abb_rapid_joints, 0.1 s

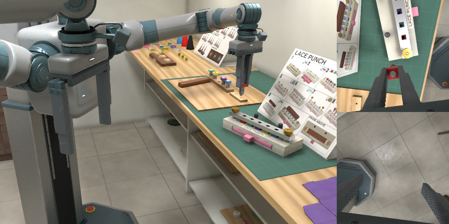R joints -1 116 20 120 -59 92 -145, 400 -450 1072, 0 0 -100, 0 -100 0, 128. L joints 98 50 -83 102 -82 102 18, 592 298 966, -1 0 -100, -59 -81 0, 23. Torso joints 593. Base. Camera 774 -987 1382, -32 86 -39, 94 35 0
T_ROB_R: MoveAbsJ [-1.4,115.9,19.9,119.6,-58.7,91.7,-145.0], vmax, fine, tool0;
T_ROB_R: g_MoveTo 128.0;
T_ROB_L: MoveAbsJ [97.8,49.5,-82.8,102.1,-82.1,101.9,17.8], vmax, fine, tool0;
T_ROB_L: g_MoveTo 22.9;
Set_torso [593.1];
Set_base [0.0,0.0,0.0];

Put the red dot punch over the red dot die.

T_ROB_R: MoveAbsJ [-1.3,115.9,19.9,119.6,-58.6,91.8,-145.0], vmax, fine, tool0;
T_ROB_L: MoveAbsJ [96.2,42.4,-83.3,99.1,-83.9,99.8,23.6], vmax, fine, tool0;
T_ROB_L: g_MoveTo 0.0;
